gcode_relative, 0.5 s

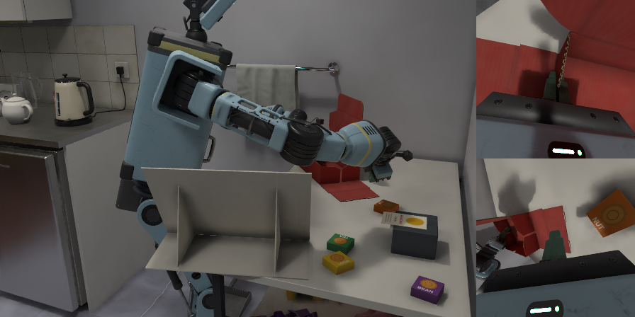R 611 -186 89, 14 60 -79, 8 -80 -60, 0. L 575 235 22, 54 5 -84, 9 -100 0, 2. Base. Camera -4 -1497 641, 12 94 -32, 99 -14 -3

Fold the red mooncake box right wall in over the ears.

T1 G91 G1 X-1.7 Y5.3 Z-39.1 A4.1 B0.8 C0.1 S0.0
T2 G91 G1 X-0.5 Y2.8 Z0.0 A-6.2 B-0.6 C0.0 S0.2
